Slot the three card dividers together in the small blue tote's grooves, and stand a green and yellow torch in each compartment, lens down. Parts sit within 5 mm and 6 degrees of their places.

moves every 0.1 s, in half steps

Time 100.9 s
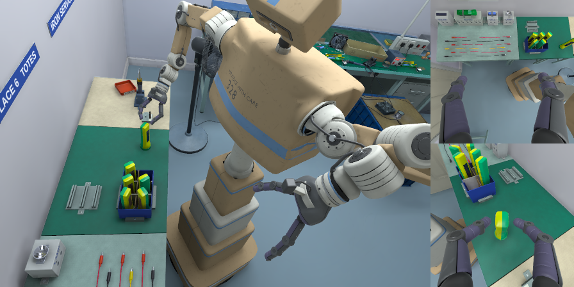C547 R456722476468564430409500542041t500471646i500528647e491625544 L546625315450587501491493599126t500575646i500426647e636572310

R495530486
R496530490t500504500i500495500
R498528491
R499524493t500504500i500495500
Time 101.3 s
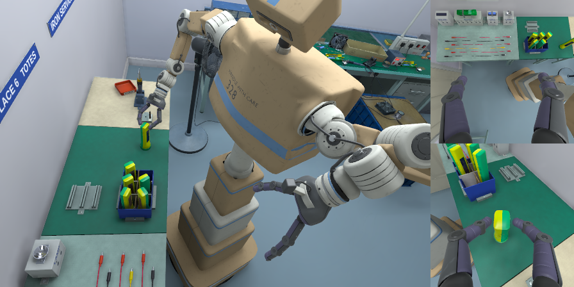C547 R455729473468564430409500541035t500474646i500525647e494633542 L546625315450587501491493599126t500575646i500426647e636573310

R499514496t500504500i500495500
Rt500504500i500495500
Rt500504500i500495500
R503498500t500499500i500499499
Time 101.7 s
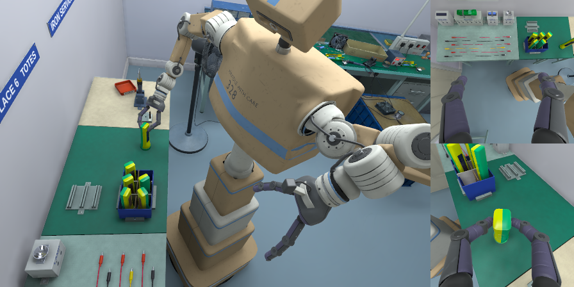C547 R454731473468564430409500541028t500478646i500521647e494635541 L546625315450587501491493599126t500575646i500426647e636573310

Rt500509497i500485494
Rt500519492i500471486
Rt500527488i500463480
Ri500465481
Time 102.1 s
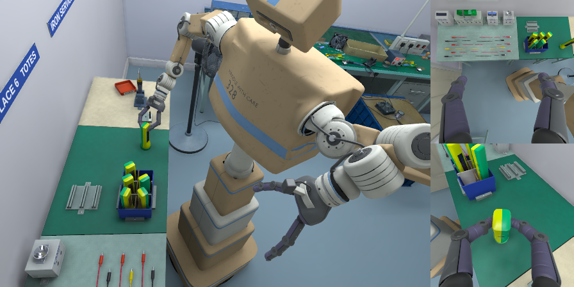C547 R455731473468564430409500542023t500479645i500519645e494635541 L546625315450587501491493599126t500575646i500426647e636573310

R501494502
R503478500i500465482
R503458497
R505436485
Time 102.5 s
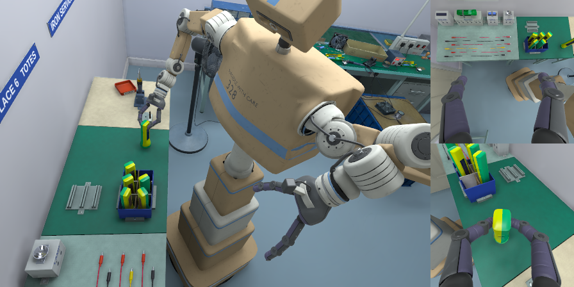C547 R455726472468565431409500542023t500479645i500519645e493631542 L546625315450587501491493599126t500575646i500426647e636573310

R506424468
R511424443
R515434423
R519444409
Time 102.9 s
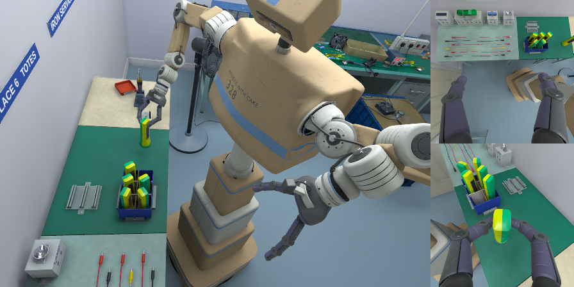C547 R457712460468565431409500542023t500479645i500519645e488623543 L546625315450587501491493599126t500575646i500426647e636572310

R519454406
R520466401
R521476399e506574471
R520486398
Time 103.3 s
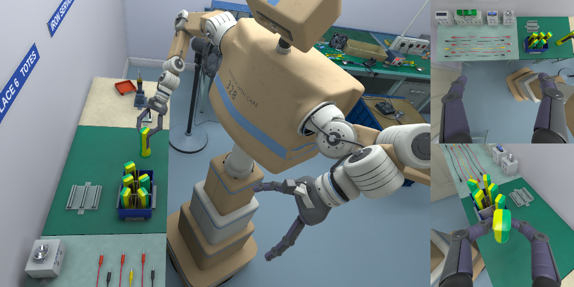C547 R461706439468564431409500542023t500479645i500519645e490633539 L546625315450587501491493599126t500575646i500426647e636572310

R521494397
R519500404
R519502412
R514502434
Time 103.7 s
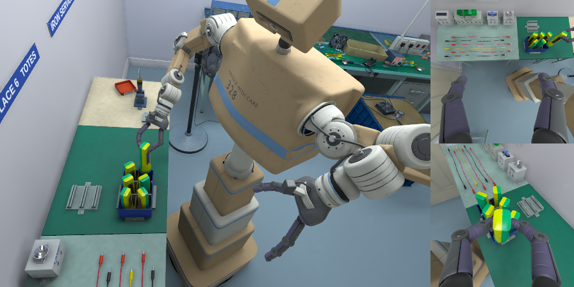C547 R464707419468564430409500542023t500479645i500519645e491652527 L546625315450587501491493599126t500575646i500426647e636572310

R510500457
R505500482
R505498496
hold
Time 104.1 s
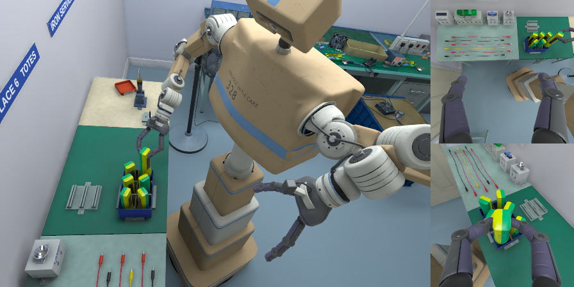C547 R465707415468564430409500541023t500479645i500519645e492656522 L546625315450587502491493599126t500575646i500426647e637573310

hold
hold
hold
R500498503
R500498506
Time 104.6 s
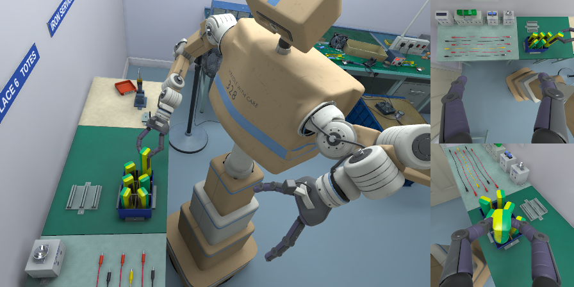C547 R465707415468564430409500541023t500479645i500519645e492656522 L546625315450587502491493599126t500575646i500426647e636573310

hold
hold
hold
R500500500
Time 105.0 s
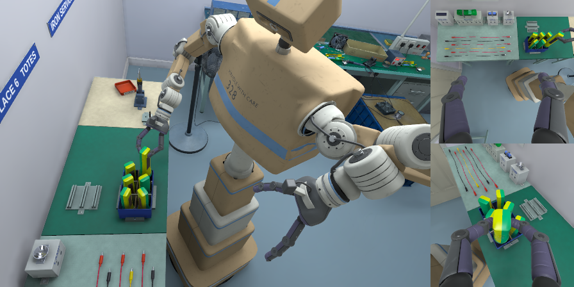C547 R465707416468564430409500541023t500479645i500519645e492656523 L546625315450587502491493599126t500575646i500426647e636573310

R500504500502500499500
R500512500
R501518502
R503524503
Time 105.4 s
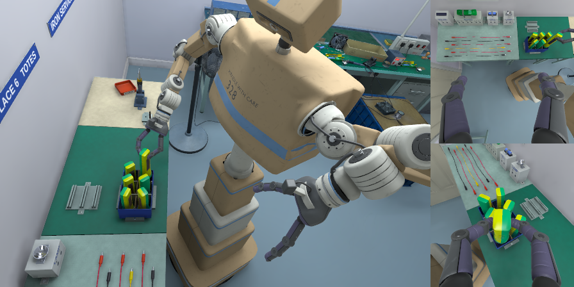C547 R464710415469565431409500541023t500479645i500519645e492657522 L546625314450587502491493599126t500575646i500426647e636573310

R503528503
R501536502
R501544502
R501550502
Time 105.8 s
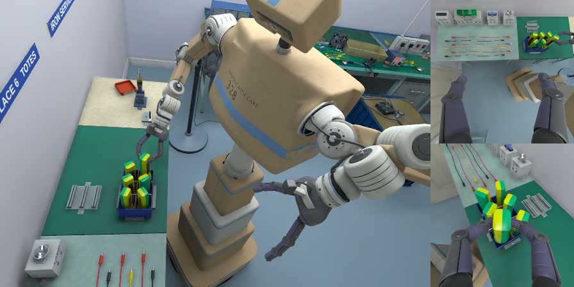C547 R464716415469565431409500541023t500479645i500519645e495660520 L546625315450587502491493599126t500575646i500426647e636573310

R503552503
R501548504e508512485
R503540503e504510486
R501528502
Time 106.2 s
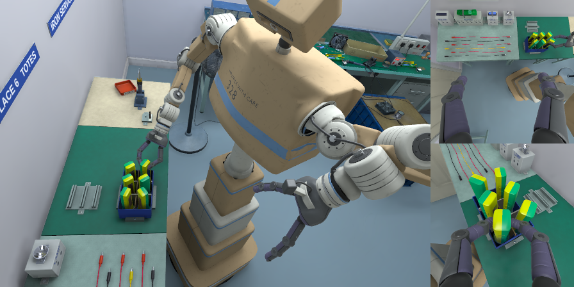C547 R464727416469565431409500541023t500479645i500519645e497663517 L546625314450587502491493599126t500575646i500426647e636573310

R501520502
R500508503
hold
hold
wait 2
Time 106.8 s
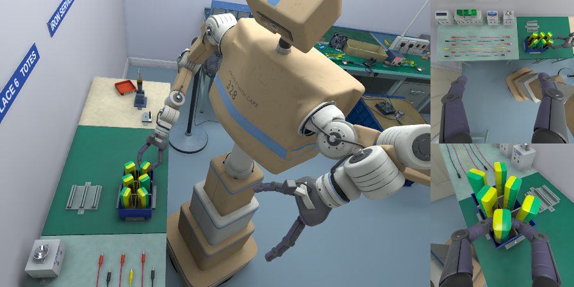C547 R464730415469565431409500541023t500479645i500519645e498664516 L546625314450587502491493599126t500575646i500426647e636573310

Rt500513495i500481493
Rt500501500i500499500
Rt500498500i500502500
Rt500496500i500504500
Rt500494500i500506500
Rt500493500i500506500
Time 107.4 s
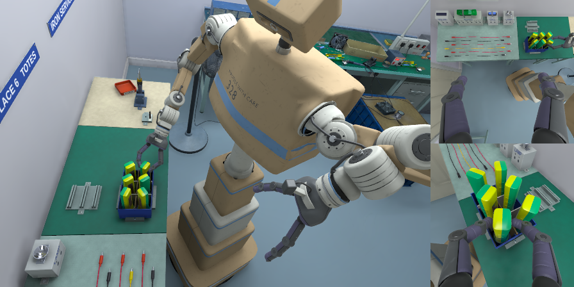C547 R464731416469565431409500541032t500475645i500523646e498664516 L546625314450587502491493599126t500575646i500426647e636573310

Rt500497501
hold
R501488504i500501501
R504470507
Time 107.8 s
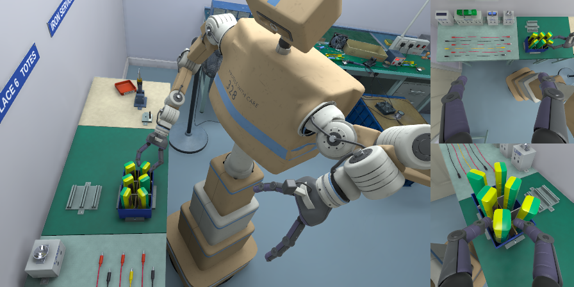C547 R465729416469565431409500541040t500472646i500528646e498663516 L546625314450587502491493599126t500575646i500426647e636573310

R503448513
R504432520
R503430540
R501442568
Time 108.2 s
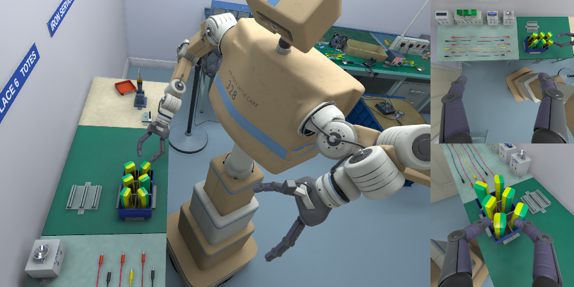C547 R465718420469565431409500542040t500472646i500528647e496657524 L546625314450587502491493599126t500575646i500426647e636573310

R497458588
R497470590
R498478576
R498484555
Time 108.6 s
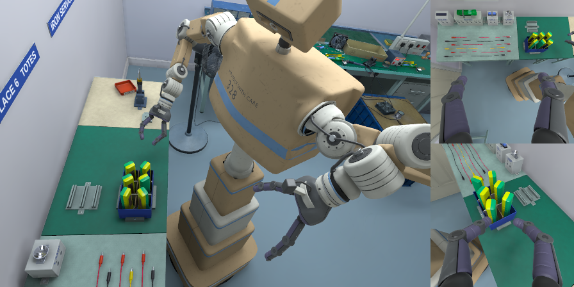C547 R464711438469565431409501541040t500472646i500528647e493641537 L546625315450587502491493599126t500575646i500426647e636573310

R499490530
R502494514
hold
hold
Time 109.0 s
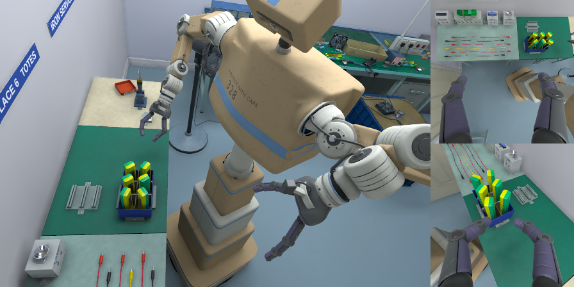C547 R464710441469565431409500541040t500472646i500528647e493637539 L546625315450587502491493599126t500575646i500426647e636573310

hold
hold
hold
hold
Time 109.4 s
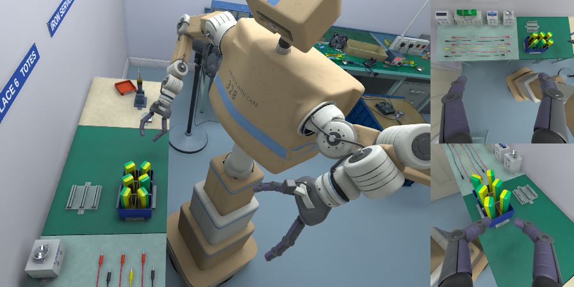C547 R464710441469565431409500542040t500472646i500528647e493637539 L546625315450587502491493599126t500575646i500426647e636573310

hold
hold
hold
hold
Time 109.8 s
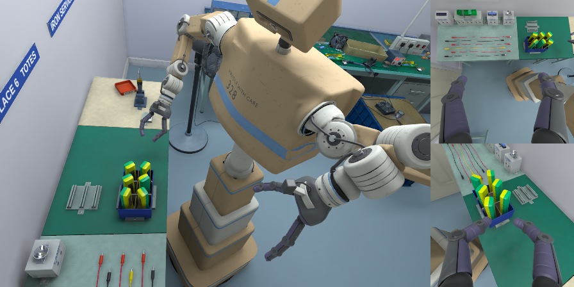C547 R464710441469565431409500542040t500472646i500528647e493637539 L546625315450587502491493599126t500575646i500426647e636572310

done
